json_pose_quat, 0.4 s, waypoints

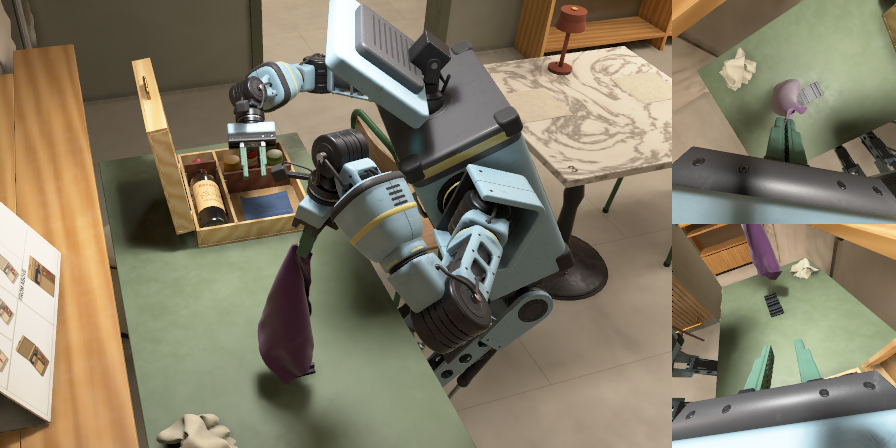R 479 -114 212, 0 85 -53, 100 0 1, 30. L 417 323 346, 26 -3 -96, -52 -85 -12, 2. Base. Camera 546 1307 1192, -14 -77 -62, -99 16 3
{"right": {"position": [0.479, -0.114, 0.212], "rotation": [0.341, -0.617, -0.620, -0.345], "gripper": 0.030}, "left": {"position": [0.417, 0.323, 0.346], "rotation": [0.024, -0.952, 0.277, -0.131], "gripper": 0.002}, "base": [0.000, 0.000, 0.000]}

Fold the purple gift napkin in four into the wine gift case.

{"right": {"position": [0.479, -0.084, 0.214], "rotation": [0.387, -0.598, -0.575, -0.403]}, "left": {"position": [0.443, 0.251, 0.373], "rotation": [0.034, -0.908, 0.386, -0.158], "gripper": 0.005}}
